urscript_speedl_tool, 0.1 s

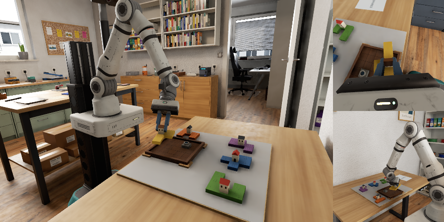R -30 267 703, -19 73 -65, -98 -6 21, 21. Base. Camera 368, -1 27 96, 100 4 0

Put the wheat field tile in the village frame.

speedl(in_tool([-0.086, -0.002, -0.057, -0.32, -0.05, 0.58]), a=5)
rq_move(255)
set_base([0.000, 0.000, 0.00])
